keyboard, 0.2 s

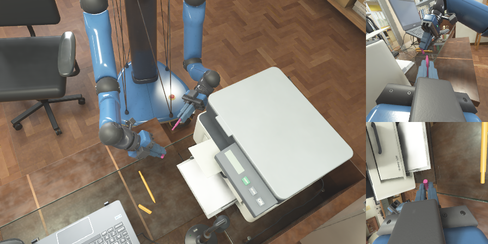R -12 1000 440, 72 69 4, -62 67 -40, 10. L 67 993 589, -56 9 -83, -74 39 54, 7. Camera 1077, 6 87 50, 100 -7 0

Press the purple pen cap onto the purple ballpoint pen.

R> a1 r2 w13 i15 e9 l1 x10 L> x7
